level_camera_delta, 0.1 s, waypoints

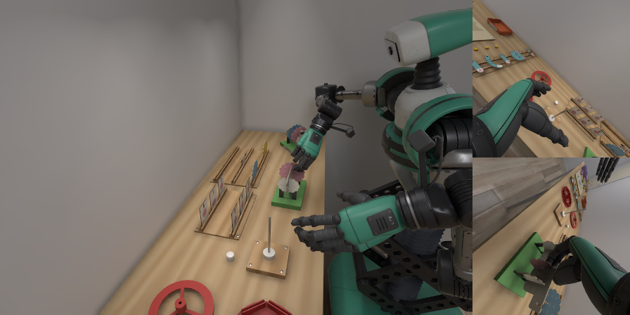R 201 459 809, -45 87 22, -30 9 -95, 0, tips 16 41 123, 21 56 123, 5 55 121, -10 40 66, -21 39 60. L 150 325 405, -38 45 80, 84 -20 51, 96, tips 15 12 123, 21 -106 124, 4 -106 125, -13 -107 122, -28 -104 102. Base. Camera 561, -2 45 89, 100 4 0

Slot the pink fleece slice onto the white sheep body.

R500500500500500500502t500498499i499502500m500502500r500500500l500500500 L500500500 B500500500
